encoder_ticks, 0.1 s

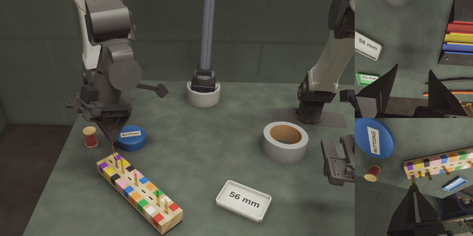R joints 29 3 105 64 111 68, 338 -172 104, 29 -25 -92, 65 76 0, 8. L joints 1 26 74 81 88 -2, 399 294 116, -1 -3 -100, 5 100 -3, 75. Camera 906 45 583, -80 -11 -59, -14 99 0
2379,2082,3240,2775,3310,2820,8,2054,2342,2889,2970,3054,2021,75

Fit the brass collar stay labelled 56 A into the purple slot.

2363,2082,3256,2756,3304,2800,3,2054,2342,2889,2970,3054,2021,75
